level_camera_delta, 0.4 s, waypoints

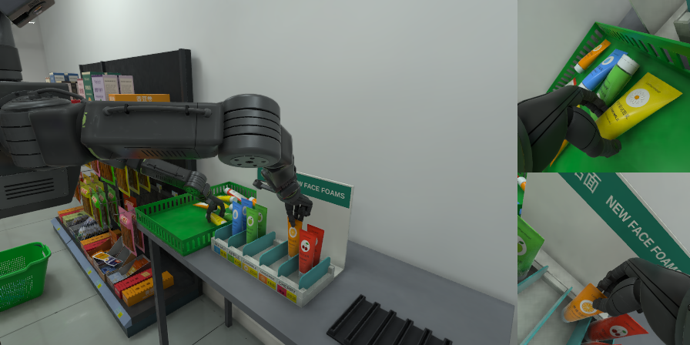R 112 376 761, 3 100 3, 66 -4 75, 3, tips 12 31 105, 19 47 105, 5 46 105, -9 36 47, -18 35 43. L -172 509 1058, -11 99 9, -66 0 -75, 44, tips 13 -11 104, 20 -67 105, 5 -67 106, -8 -34 55, -18 -33 50. Base. Camera 535, 0 28 96, 100 -1 0

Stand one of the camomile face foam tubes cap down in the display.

R500502500500500500503t500499500i500502500m500501500r500499500l500500500 L501502500500500500477t500493501i500508500m500509500r500500500l500500500 B500500500
